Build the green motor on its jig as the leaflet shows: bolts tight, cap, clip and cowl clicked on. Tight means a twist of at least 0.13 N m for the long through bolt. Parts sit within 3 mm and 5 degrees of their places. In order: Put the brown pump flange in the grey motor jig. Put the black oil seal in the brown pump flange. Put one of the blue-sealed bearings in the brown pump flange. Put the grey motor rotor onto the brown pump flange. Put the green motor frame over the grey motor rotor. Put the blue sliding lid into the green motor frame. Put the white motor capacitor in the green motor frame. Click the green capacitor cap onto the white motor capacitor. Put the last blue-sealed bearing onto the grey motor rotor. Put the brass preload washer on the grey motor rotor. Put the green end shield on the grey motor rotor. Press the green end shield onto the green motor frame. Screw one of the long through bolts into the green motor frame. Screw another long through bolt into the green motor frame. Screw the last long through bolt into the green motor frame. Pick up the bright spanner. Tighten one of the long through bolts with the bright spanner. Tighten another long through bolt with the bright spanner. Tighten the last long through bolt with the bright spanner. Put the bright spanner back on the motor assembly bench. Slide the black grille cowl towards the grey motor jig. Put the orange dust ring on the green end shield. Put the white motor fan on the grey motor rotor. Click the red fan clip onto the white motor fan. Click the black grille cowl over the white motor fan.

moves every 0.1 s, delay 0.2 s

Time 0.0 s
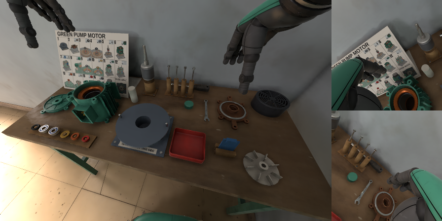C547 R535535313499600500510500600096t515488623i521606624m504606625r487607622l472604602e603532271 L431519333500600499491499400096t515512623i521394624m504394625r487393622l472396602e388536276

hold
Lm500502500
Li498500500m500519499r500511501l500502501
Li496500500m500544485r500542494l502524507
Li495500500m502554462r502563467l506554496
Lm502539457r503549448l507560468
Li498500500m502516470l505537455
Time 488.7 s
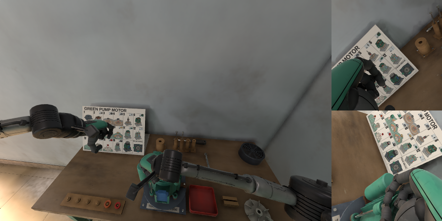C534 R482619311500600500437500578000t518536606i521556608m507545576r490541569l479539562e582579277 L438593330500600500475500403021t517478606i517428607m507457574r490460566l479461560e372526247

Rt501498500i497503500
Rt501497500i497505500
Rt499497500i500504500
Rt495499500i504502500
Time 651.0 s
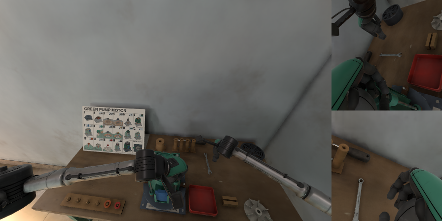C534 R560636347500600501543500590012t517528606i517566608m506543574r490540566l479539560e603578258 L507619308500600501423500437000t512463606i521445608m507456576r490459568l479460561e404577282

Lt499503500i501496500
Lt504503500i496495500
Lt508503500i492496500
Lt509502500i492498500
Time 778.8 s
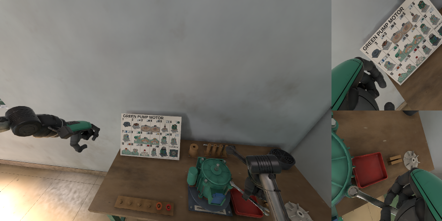C533 R577633302480593470584532543000t517535606i519555608m507544565r490542557l478541552e565609226 L421594333500600500469500405015t517474606i518432608m506456574r490460566l479461559e372522240

R497494501493500496500e470499516
R498495502494500496500e478498514
R499495502496500497500t500502500i500495498e483497511
R499497500i500497499
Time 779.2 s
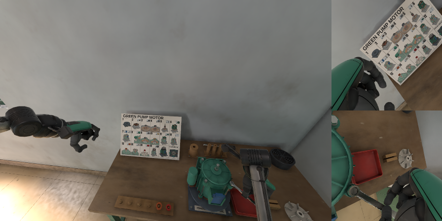C533 R576631302485591461586531540000t518539604i519553607m507544565r490542557l478541552e552609232 L421594333500600500469500405015t517474606i518432608m506456574r490460566l479461559e373522240

R500498499501500500500t500499502i500500501m500499509r500498509l501498507
Rt500503502i500500501
hold
Rt500500501i500503500
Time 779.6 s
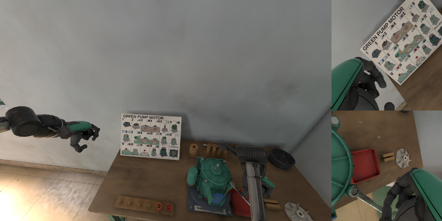C533 R576630302486591460586531540000t518539606i519552608m507543572r490540564l479539558e547609235 L421595333500600500469500405015t517474606i518432608m506456574r490460566l479461559e372522240

Rt500493500i499508499
Rt500488501i498513499
Rt499488501i498512500
hold
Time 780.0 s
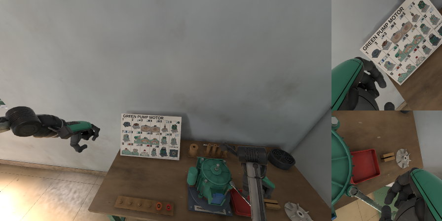C533 R576630302486591460586530540003t518534607i518560608m507543574r490540566l479539559e547609234 L421595333500600500469500405015t517474606i518432608m506456574r490460566l479461559e372522240

Rt500497499
Rt500499499i500501500
R500499500
R500498500
R501499499503500502500e503501495
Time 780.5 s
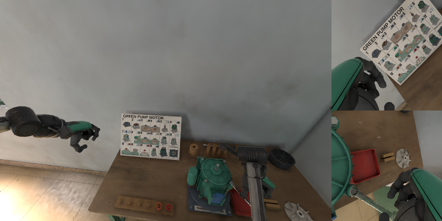C533 R576630302486591460586530540014t517527607i517567608m507543574r490540566l479539559e547609235 L421594333500600500469500405015t517474606i518432608m506456574r490460566l479461559e372522240

R502502498508501505500e506502487
R503504497512501508500e508503481
R503504497513501508500e509502478
R503504497512501508500e510501477
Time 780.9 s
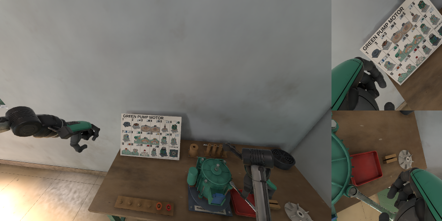C533 R577630302481593469585532542014t517526607i517568608m507543574r490540566l479539559e549609230 L421595333500600500469500405015t517474606i518432608m506456574r490460566l479461559e372522240

R502504498512501508500e510500476
R502505498513501509500e509499475
R502506498513501508500e508499474
R502504498509501506500e506499481
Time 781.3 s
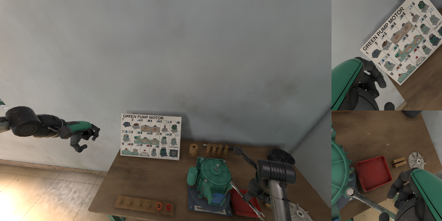C533 R577632302469594485582534547014t517526607i517568608m507543574r490540566l479539559e553610221 L421595333500600500469500405015t517474606i518432608m506456574r490460566l479461559e372522240

hold
R500500500501500501500
hold
hold
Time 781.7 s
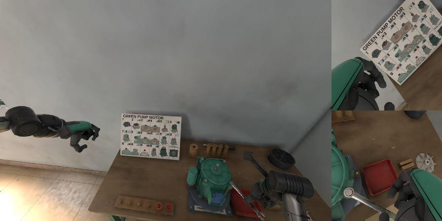C533 R577633302464593493580535549014t517526607i517568608m507543574r490540566l479539559e554609216 L421594333500600500469500405015t517474606i518432608m506456574r490460566l479461559e372522240

R499502500e503499497
R497505499e506499493
R497506498501501500500e507498491
R497506498e506499492
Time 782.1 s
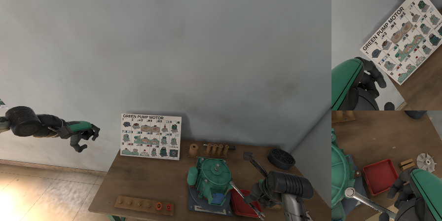C533 R577634302464593493580535549014t517526607i517568608m507543574r490540566l479539559e556609215 L421595333500600500469500405015t517474606i518432608m506456574r490460566l479461559e372522240

R498503500e504499495
R499502500500500501500
hold
R500500500
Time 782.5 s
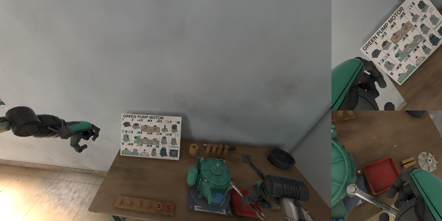C533 R575636301464593494580535549014t517526607i517568608m507543574r490540566l479539559e557609213 L421595333500600500469500405015t517474606i518432608m506456574r490460566l479461559e372522240

hold
Rt500505500i500495500
hold
Ri501495500
Ri501495500
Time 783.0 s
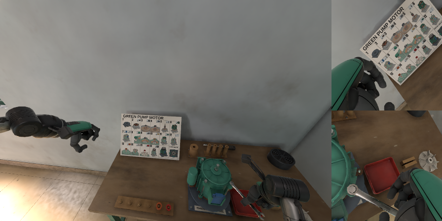C533 R575636301463593494580535549009t517530607i518564608m507543574r490540566l479539559e557609213 L421595333500600500469500405015t517474606i518432608m506456574r490460566l479461559e372522240

Rt500501500i500495500
Rt500502500i500495500
Rt500503500i500495500
Rt501504500i501495500
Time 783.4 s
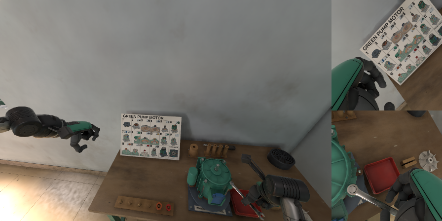C533 R575636301463593494580535549004t517532607i518558608m507543574r490540566l479539559e557609213 L421595333500600500469500405015t517474606i518432608m506456574r490460566l479461559e372522240

Ri501495500
Ri500498499
Rt500501498i500497497r500500499
Rt500503497i501495496m500500497r500500497l500500497
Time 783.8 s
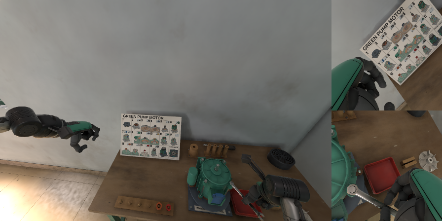C533 R575636301463593494580535549000t518535607i519555609m507543574r490540566l479539559e557609213 L421595333500600500469500405015t517474606i518432608m506456574r490460566l479461559e372522240

hold
Rt500504498i501494497m500500497r500500497
Rm500500497r500500497l501500498
Rt500503500m500500497l501501498
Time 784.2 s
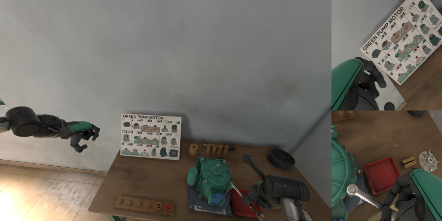C533 R575636301463593494580535549000t518537604i519553608m507543571r490540563l479539557e557609213 L421595333500600500469500405015t517474606i518432608m506456574r490460566l479461559e372522240

Rm500500497r500500497l500500498
Ri501495497m500500497l500500498
Rm500500497r500500497l500500498
hold
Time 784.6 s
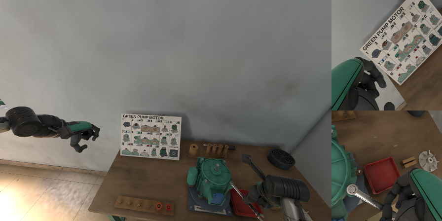C533 R575636301463593494580535549000t517539604i519552608m507544567r491540560l479540554e557609213 L421595333500600500469500405015t517474606i518432608m506456574r490460566l479461559e372522240

Rt501503500i501496498m500501498r499501498l500501498
Rm500501498
Rr500501499
Rm500501499r500501499l500501499
Rt500503499r500501499
